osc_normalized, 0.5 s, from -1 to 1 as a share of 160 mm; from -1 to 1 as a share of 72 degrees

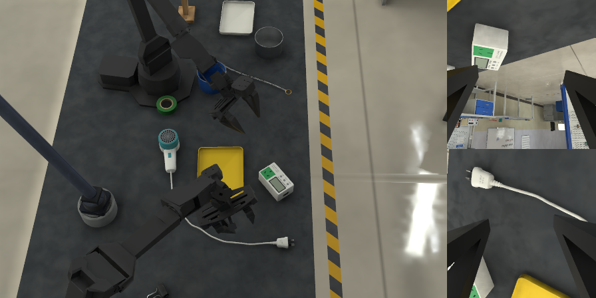R 402 -23 106, 39 4 -92, -81 -47 -36, 49. L 376 275 127, 62 -30 -73, 46 89 3, 66. Camera 516 -652 1454, -12 53 -84, 98 18 -3

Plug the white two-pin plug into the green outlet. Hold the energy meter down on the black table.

[0.224, -0.002, -0.098, -0.220, -0.113, 0.492, -0.36, 0.126, -0.190, -0.215, -0.099, -0.078, -0.131, -1.00]
